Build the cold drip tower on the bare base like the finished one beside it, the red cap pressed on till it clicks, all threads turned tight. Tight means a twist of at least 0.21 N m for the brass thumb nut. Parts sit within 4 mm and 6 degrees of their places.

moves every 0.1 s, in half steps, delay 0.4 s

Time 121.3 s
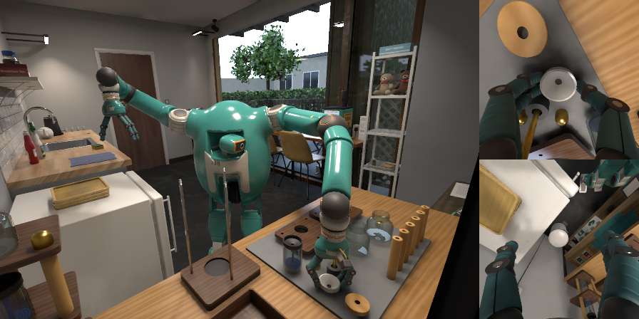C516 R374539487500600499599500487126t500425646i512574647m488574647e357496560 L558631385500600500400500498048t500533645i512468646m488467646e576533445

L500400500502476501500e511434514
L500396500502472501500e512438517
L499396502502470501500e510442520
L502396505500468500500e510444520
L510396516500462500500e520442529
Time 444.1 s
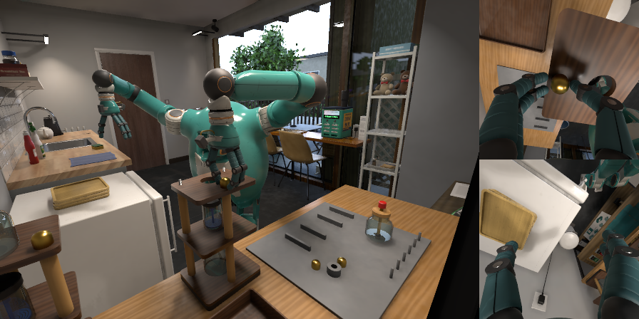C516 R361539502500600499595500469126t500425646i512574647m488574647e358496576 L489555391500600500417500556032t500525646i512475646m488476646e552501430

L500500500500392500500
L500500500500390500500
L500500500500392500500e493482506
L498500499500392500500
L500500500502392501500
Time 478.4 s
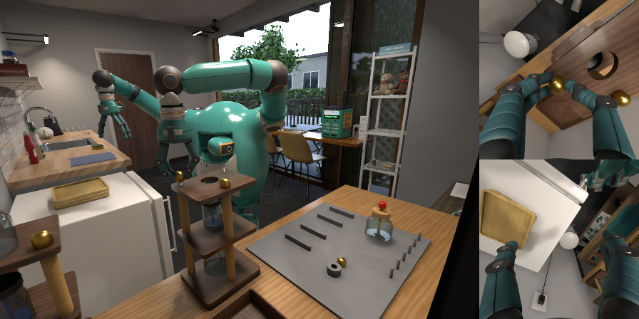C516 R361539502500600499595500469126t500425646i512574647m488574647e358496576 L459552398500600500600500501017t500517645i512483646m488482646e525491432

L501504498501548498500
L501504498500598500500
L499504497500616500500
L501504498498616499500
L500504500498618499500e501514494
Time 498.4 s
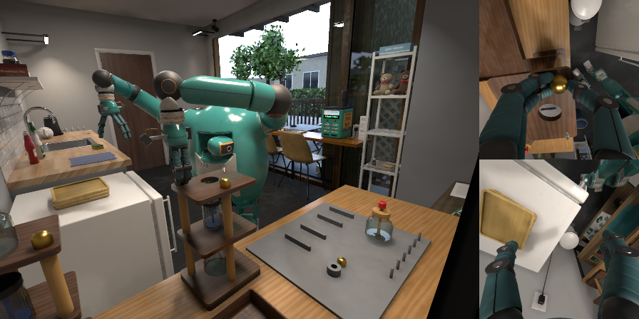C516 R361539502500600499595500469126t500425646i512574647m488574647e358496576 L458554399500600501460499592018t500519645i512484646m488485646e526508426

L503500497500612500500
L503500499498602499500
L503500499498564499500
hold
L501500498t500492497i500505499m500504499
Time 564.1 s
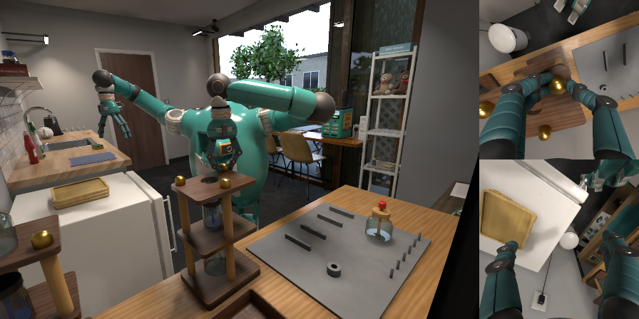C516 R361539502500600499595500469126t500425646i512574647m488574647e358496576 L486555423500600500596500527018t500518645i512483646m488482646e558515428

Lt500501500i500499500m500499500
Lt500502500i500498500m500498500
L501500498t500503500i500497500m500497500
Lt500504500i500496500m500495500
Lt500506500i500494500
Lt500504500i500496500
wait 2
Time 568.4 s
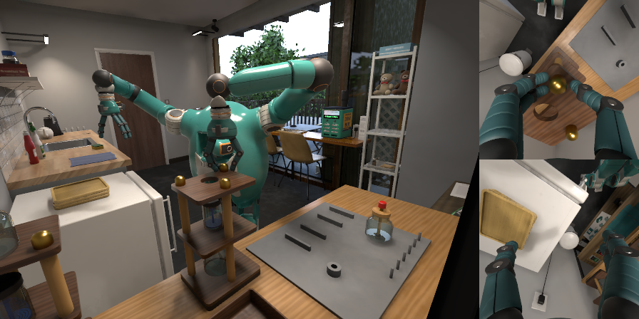C516 R361539502500600499595500469126t500425646i512574647m488574647e358496576 L486555422501600500598499481032t500526646i512476646m488476646e559490437

Lt500499500
Lt500495500i500504500m500505500
hold
Lt500495500i500505500
Lt500495500i500505500m500505500
Lt500495500m500505500
Lt500498500i500499500
Lt500498499i500501499m500501499
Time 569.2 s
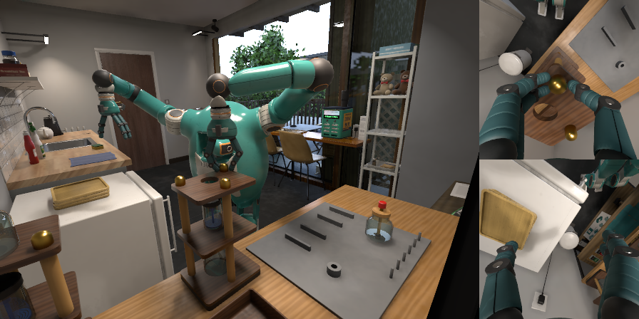C516 R361539502500600499595500469126t500425646i512574647m488574647e358496576 L486555422501600500598499481025t500521646i512479646m488479646e559490437

Lt500489496i500509497m500507497
Lt500482492i500515495m500513495
Lt500483493m500512496
L498500499500530500500m500512496
L498498499500576500500m500512496
L500498500500604500500t500483493
L500500500500610500500t500481491i500514495m500514495e503512495
L499500502500614500500t500480490i500515494m500515494
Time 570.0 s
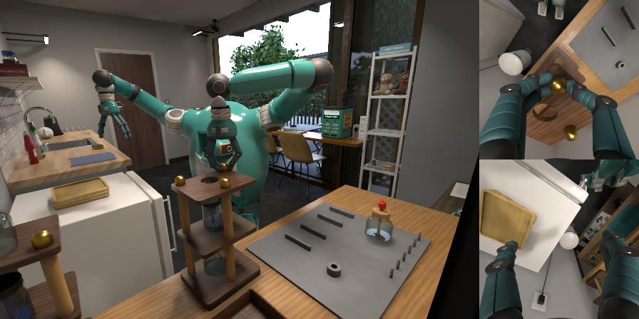C516 R361539502500600499595500469126t500425646i512574647m488574647e358496576 L487555422501600500598499478017t500517645i512482646m488483646e559490437

L501500503500614500500m500516494
L501500503500614500500t500478490i500516494
L501500503500612500500m500517493
L503500503501614498500e500510496
L503500503501614498500
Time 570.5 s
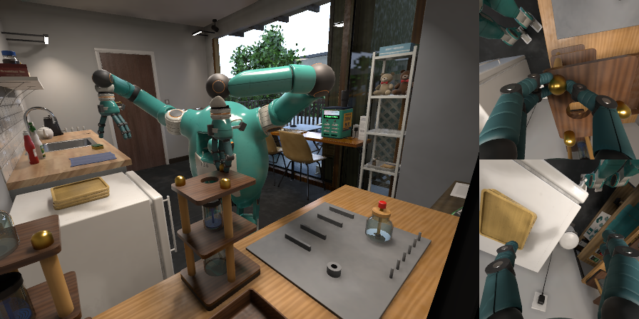C516 R361539502500600499595500469126t500425646i512574647m488574647e358496576 L486555422500600500535500406016t500517645i512483646m488484646e560494435

L504500502500614500500
L505500503500614500500
L505500503499614497500
L506500501499614497500e500512496
L506500501501614498500
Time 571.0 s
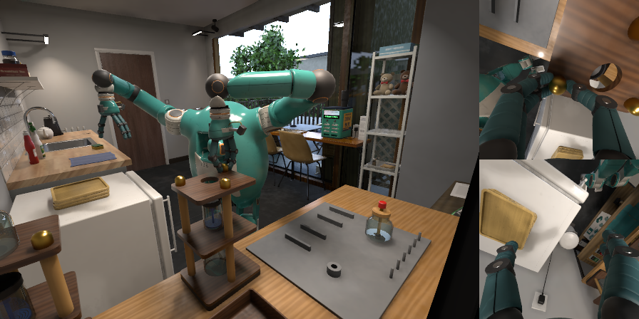C516 R361539502500600499595500469126t500425646i512574647m488574647e358496576 L486555422500600500435500424016t500517645i512484646m488484646e560499433

L507500499501614498500
L507500499501614498500
L505500498501612498500e500512496
L505500498498614499500
L506500496498614499500
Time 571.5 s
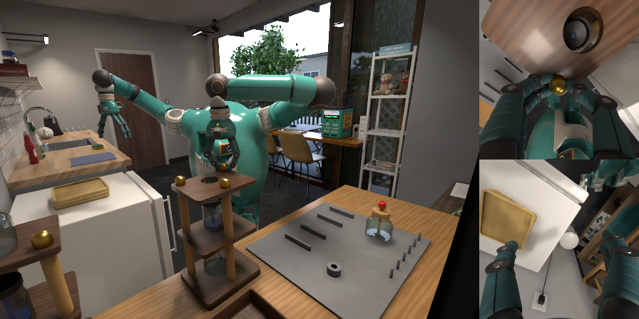C516 R361539502500600499595500469126t500425646i512574647m488574647e358496576 L486555423500600500402500522016t500517645i512484646m488485646e560503431

L504500495498586499500
L503500495499538497500t500477489m500514494
hold
hold
Lt500483493i500512496m500509496
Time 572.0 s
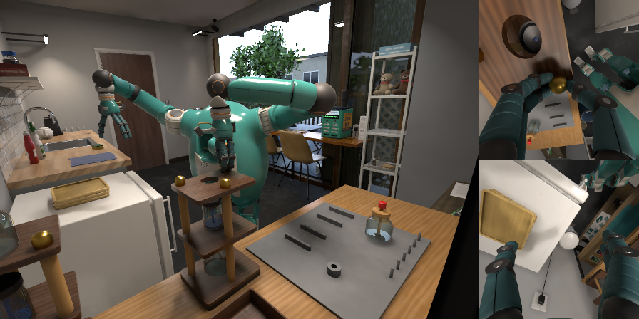C516 R361539502500600499595500469126t500425646i512574647m488574647e358496576 L486555423500600500469500595016t500517645i512483646m488486646e560508430

Lt500495498i500504499m500503499
Lt500501500i500499500m500499500
Lt500502500i500498500m500497500
Lt500502500i500496500m500496500
Lt500503500i500495500m500494500
Lt500508499i500492500m500489500
Lt500509499i500493500
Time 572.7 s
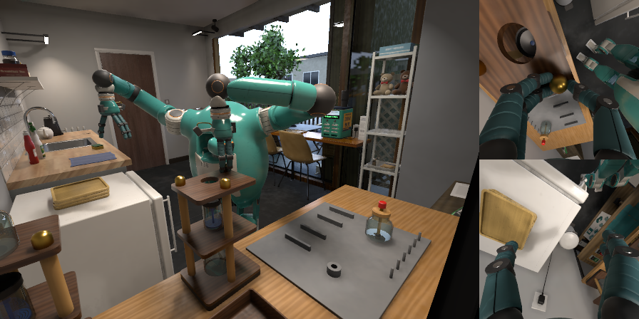C516 R361539502500600499595500469126t500425646i512574647m488574647e358496576 L486555423501600500478500597019t500520646i512482646m488485646e559509429

Lt500509499
Lt500503500
L500496500t500499500i500498500
L500480500t500498501m500500501
L500462500
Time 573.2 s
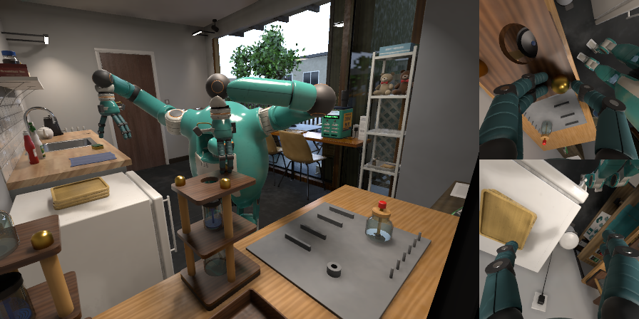C516 R361539502500600499595500469126t500425646i512574647m488574647e358496576 L486555422501600500478500598038t500529645i512474646m488474646e559509429

L501448503500490500500
L501444503500482500500t500499500e496468509
L500452500500482500500e496470509
L500468500500486500500
L500484500500492500500
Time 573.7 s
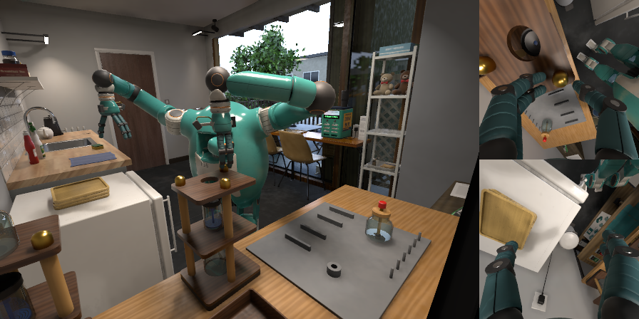C516 R361539502500600499595500469126t500425646i512574647m488574647e358496576 L486549422501600500477500597040t500530646i512472646m488472647e559507430

hold
hold
hold
B498502504
B493507513
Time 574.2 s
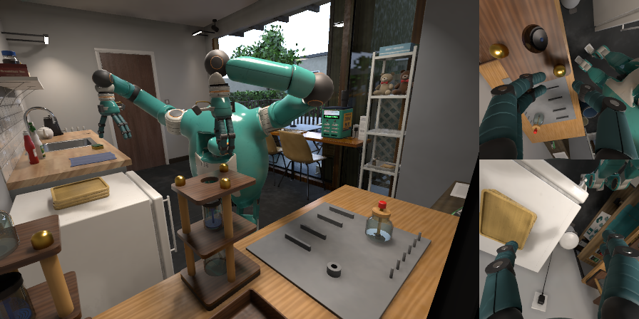C516 R361539502500600499595500469126t500425646i512574647m488574647e358496576 L486540423501600500465500594040t500529646i512472646m488472647e558501431

B486514524
B479521535
B474526544
B470529551
B468531554
B468531555
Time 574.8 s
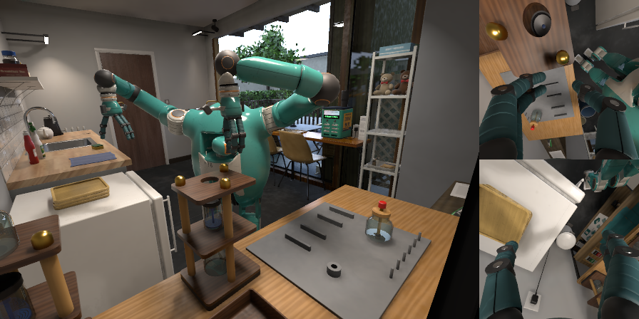C516 R367539498500600499597500474126t500425646i512574647m488574647e360496573 L496540425501600500460500592040t500529646i512472646m488472647e565501436

B470529551
B473526547
B478521538
B484515528
B491509516
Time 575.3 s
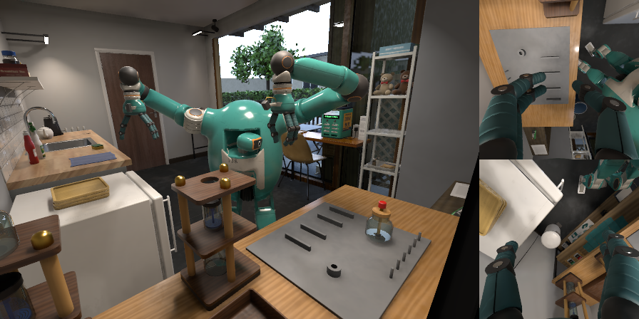C516 R397539489500600499600500494126t500425646i512574647m488574647e374496561 L538540443501600500443500582040t500529646i512472646m488472647e601501466

hold
hold
hold
hold
hold
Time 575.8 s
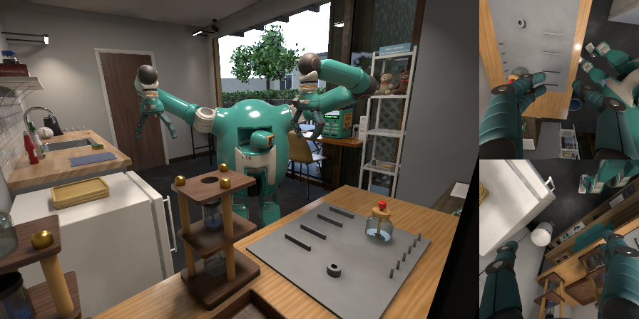C516 R413539486500600499600500505126t500425646i512574647m488574647e384496554 L559540457500600500434500575040t500529646i512472646m488472647e621501490

hold
hold
hold
L519514493t500507500i500494500m500493500
L542532486t500514500i500486500m500486500
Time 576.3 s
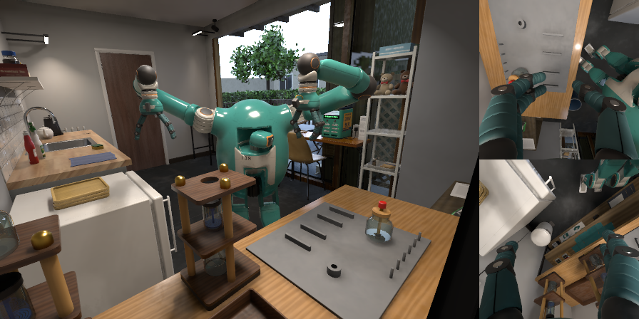C516 R413539486500600499600500505126t500425646i512574647m488574647e384496554 L558540456501600500434500575040t500529646i512472646m488472647e621501489

L564548481
L578558474
L583562472
L583564472
L583564472500498500500
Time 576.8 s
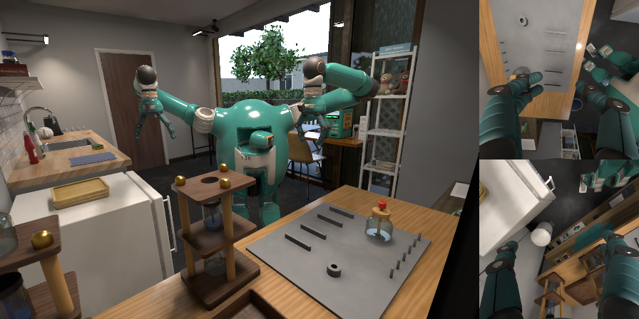C516 R413539486500600499600500505126t500425646i512574647m488574647e384496554 L564545454501600500434500575056t500538646i512464647m488464647e624503491

L586564471e531522532
L584564471e528518530
L583564472
L583564472
L583562472
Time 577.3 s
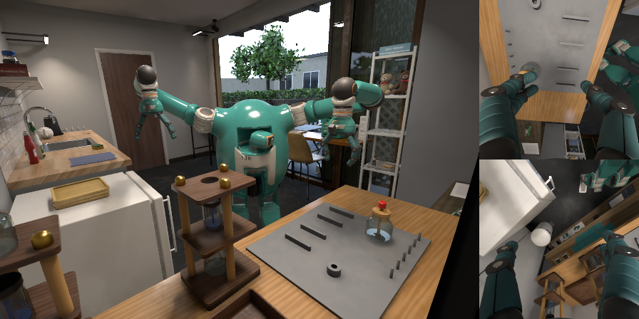C516 R413539486500600499600500505126t500425646i512574647m488574647e384496554 L587562447500600501433500575067t500543646i512458646m488459647e636513500

L581560473498498499500
L573556476
L557544482
L536528488
L517512492
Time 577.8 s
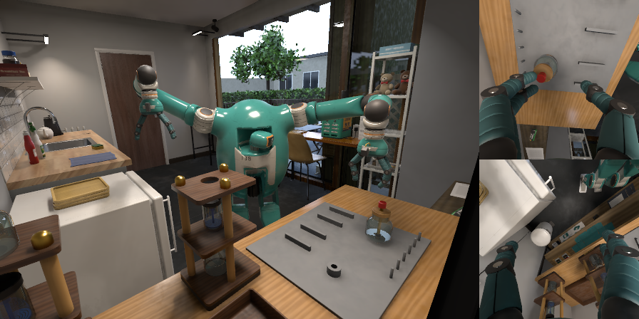C516 R413539486500600499600500505126t500425646i512574647m488574647e384496554 L610580439500600501433499575067t500543646i512458646m488459647e642519506

hold
L500500500
hold
hold
L497520503
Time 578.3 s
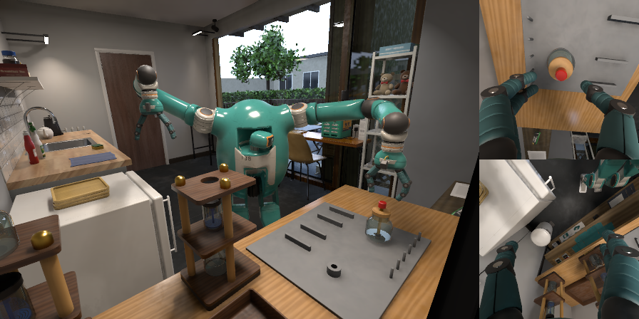C516 R413539486500600499600500505126t500425646i512574647m488574647e384496554 L621588435500600500433500574067t500543646i512458646m488459647e643523506

L493540506499500502500
L494554504
L497558501
L499562502
L500558500
L500546500
L500534500
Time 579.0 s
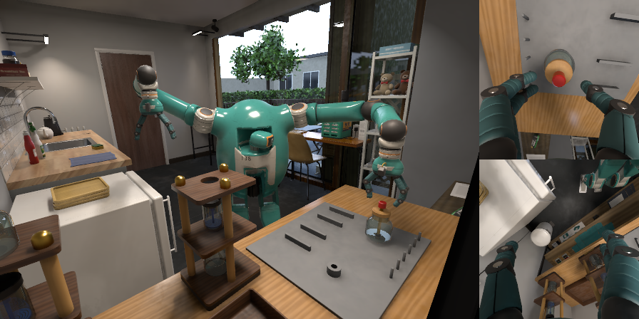C516 R413539486500600499600500505126t500425646i512574647m488574647e384496554 L621596436500600500433500574067t500543646i512458646m488459647e643526507

L500516500
hold
L500500500
hold
hold
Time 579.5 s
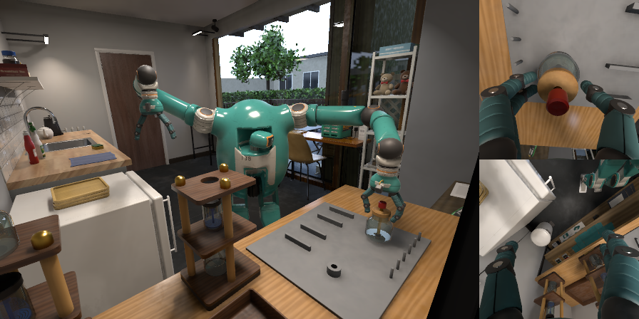C516 R413539486500600499600500505126t500425646i512574647m488574647e384496554 L620610436500600500433500574067t500543646i512458646m488459647e643532505

Lt500495500i500505500m500505500
hold
Lt500495500i500505500
Lt500495500i500505500m500505500
Lt500495500i500505500m500505500
Lt500495500i500505500m500505500
Lt500495500i500505500m500505500
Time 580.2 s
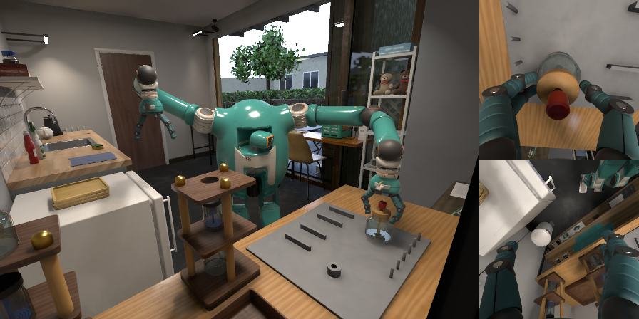C516 R413539486500600499600500505126t500425646i512574647m488574647e384496554 L620610436500600500433500574061t500540646i512461646m488462647e643532505

Lt500498500i500505500m500506500
Lt500496499i500502500m500503499
Lt500490498i500506499m500507498
Lt500483496i500511498m500511497
Lt500483495i500512497m500513497
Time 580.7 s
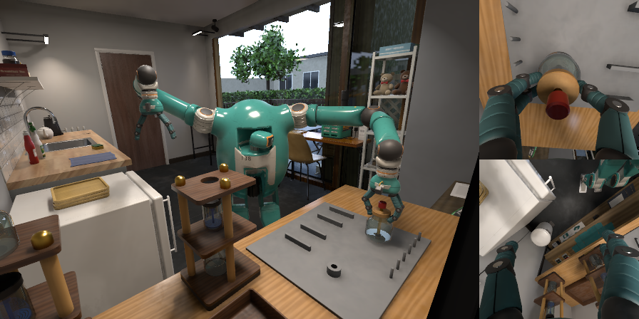C516 R413539486500600499600500505126t500425646i512574647m488574647e384496554 L620610436500600500433500574049t500534646i512468647m488468647e643532505

L500488500t500482495i500513497m500514497
L500464500
L486438502500492500500e500466504
L464422507500480500500
L444420512500468500500
L432424515500458500500
L427424515500456500500
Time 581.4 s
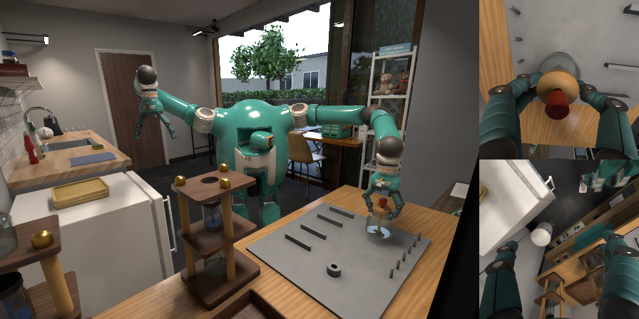C516 R413539486500600499600500505126t500425646i512574647m488574647e384496554 L620605436500600500432500573046t500532645i512468646m488468647e643531506

L424424516502454501500
L424424518502454501500
L422422517502454501500
L422422517500454500500
L424424516500454500500
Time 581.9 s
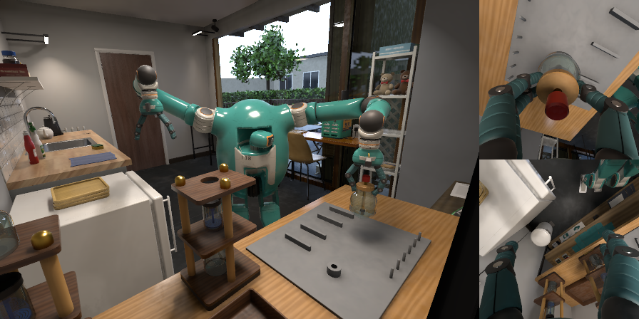C516 R413539486500600499600500505126t500425646i512574647m488574647e384496554 L603584440500600499411500546046t500532645i512468646m488468647e642522505

L424426516501454503500e467462471
L424424516501454503500e462458472
L424424516502454501500
L424422516500454500500
L424424518500452500500
